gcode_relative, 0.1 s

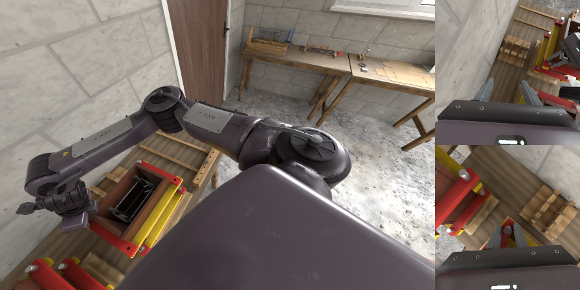R 510 161 253, 19 32 -93, 87 -50 0, 26. L 626 369 415, 25 -43 -87, -87 -50 0, 60. Base. Camera 105 -54 807, 38 -46 -80, -77 -64 1

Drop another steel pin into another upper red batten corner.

T1 G91 G1 X0.0 Y0.0 Z0.0 A0.0 B0.0 C0.0 S31.7
